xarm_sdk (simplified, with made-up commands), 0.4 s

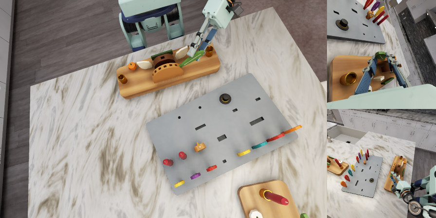R 417 160 126, 62 -67 -40, 3 -49 87, 32. Camera 811 76 700, -33 -11 -94, 16 97 -17
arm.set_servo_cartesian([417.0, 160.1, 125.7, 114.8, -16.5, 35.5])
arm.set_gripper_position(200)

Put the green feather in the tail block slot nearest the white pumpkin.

arm.set_servo_cartesian([417.5, 158.2, 124.4, 114.9, -16.5, 35.5])
arm.set_gripper_position(173)
